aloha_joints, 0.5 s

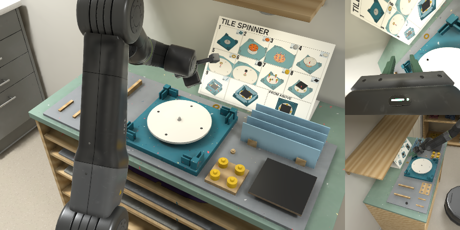R joints -17 36 88 7 7 55, 696 129 189, 71 23 -67, -42 -61 -67, 40. Torso joints 494. Base. Camera -212 -373 888, 64 41 -65, 53 -85 -1
[-0.295, 0.635, 1.539, 0.122, 0.125, 0.968, 0.36, 0.494, 0.000, 0.000, 0.000]

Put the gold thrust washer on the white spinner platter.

[-0.241, 0.921, 1.073, 0.067, 0.738, 0.561, 0.36, 0.494, 0.000, 0.000, 0.000]
